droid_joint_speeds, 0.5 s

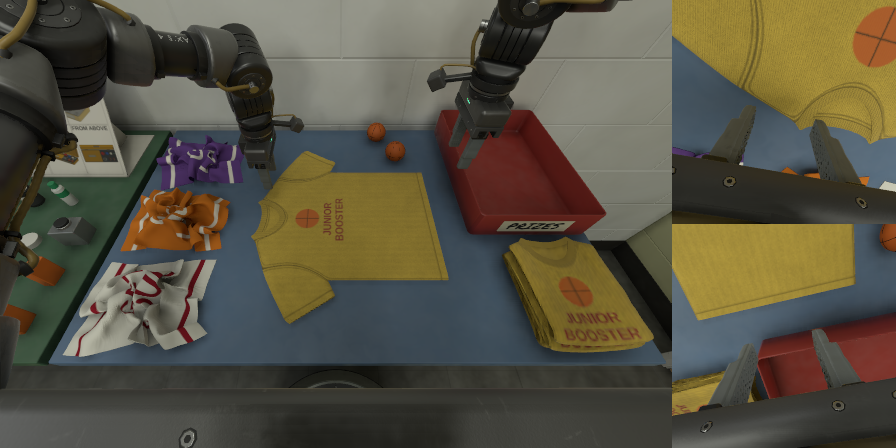R joints 121 27 -121 94 -72 26 64, 559 -249 997, 0 0 -100, 100 0 0, 56. L joints 105 10 -127 72 -61 24 -117, 624 166 870, 0 0 -100, -100 0 0, 56. Torso joints 672. Base. Head 0 54. Camera 121 -1 1358, 58 0 -81, 0 -100 0

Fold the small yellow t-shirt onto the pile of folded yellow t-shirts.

[-0.32, -0.16, -0.08, -0.36, 0.16, -0.12, -0.13, 0.49, -0.06, -0.01, -0.01, -0.01, 0.03, -0.04, 0.01, 0.49, 0.001, 0.000, 0.000, 0.000, 0.00, 0.00]
